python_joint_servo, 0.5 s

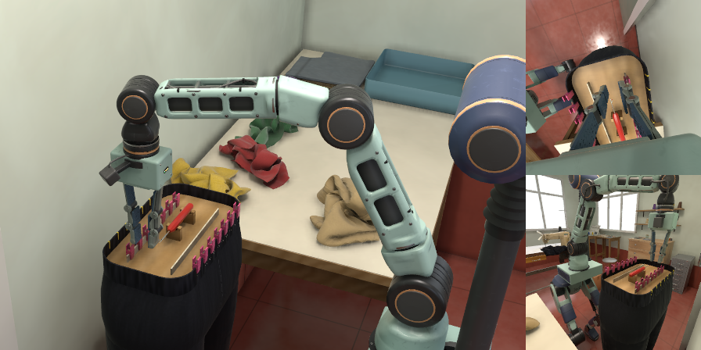R joints -1 24 16 74 -6 84 104, 542 105 1041, -1 0 -100, 100 4 -1, 24. Torso joints 236. Base. Camera -48 1117 1868, 29 -81 -51, -93 -37 6
arm.servo_j([-0.016, 0.416, 0.274, 1.284, -0.109, 1.464, 1.813])
arm.gripper.move(0.024)
torso.move(0.236)
base.move(0.000, 0.000, 0.000)

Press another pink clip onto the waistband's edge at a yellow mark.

arm.servo_j([-0.029, 0.508, 0.266, 1.172, -0.128, 1.479, 1.808])
